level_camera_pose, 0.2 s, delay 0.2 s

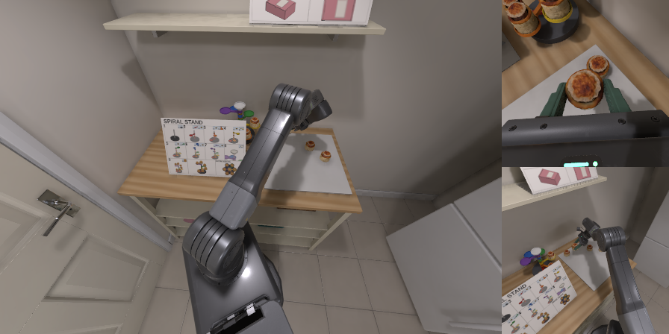R 213 601 797, -53 74 41, 61 1 79, 54. Base. Head -24 50. Camera 1578, 0 77 64, 100 0 0
R553650449447574541561501579054 B500500500 E500500

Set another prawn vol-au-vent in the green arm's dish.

R537636463448574542564501577053
